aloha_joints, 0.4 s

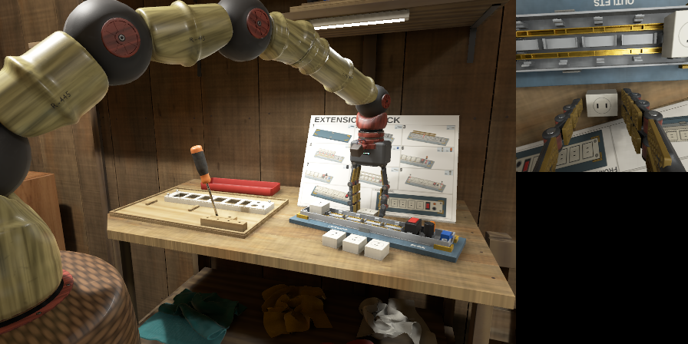R joints 12 52 17 45 0 65 -14, 814 -172 834, 1 -1 -100, -3 100 -1, 60. Torso joints 140. Base. Camera -48 -530 1130, 74 64 -21, 65 -76 -2
[0.216, 0.908, 0.297, 0.792, -0.004, 1.131, -0.243, 0.45, 0.140, 0.000, 0.000, 0.000]

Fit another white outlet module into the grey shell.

[0.215, 0.910, 0.296, 0.790, -0.004, 1.132, -0.243, 0.10, 0.140, 0.000, 0.000, 0.000]
